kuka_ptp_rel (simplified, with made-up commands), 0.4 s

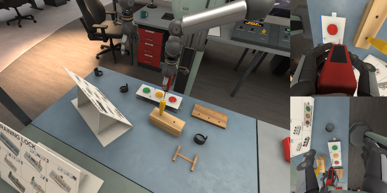R joints 128 53 -123 123 -77 18 -24, 449 -277 315, -1 1 -100, -100 -1 1, 126, tips 0 -73 145, 23 71 147, 0 71 147, -23 71 147. L joints 101 8 -113 89 -68 12 -8, 526 1 191, -2 -1 -100, 100 1 -2, 35, tips 0 27 144, 23 -24 147, 0 -26 147, -23 -22 147. Torso joints 832. Base. Camera 1148 154 759, -62 -28 -73, -44 90 2

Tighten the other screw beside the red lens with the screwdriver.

R: PTP_REL {A1 -0.60, A2 -0.49, A3 -0.30, A4 -1.37, A5 0.29, A6 0.01, A7 -0.91}
L: PTP_REL {A1 1.18, A2 2.79, A3 3.90, A4 12.17, A5 -2.35, A6 -2.30, A7 8.96}
L: GRIP(20.7)
SET_base({forward -0.5, left 0.0, turn_left -0.03})
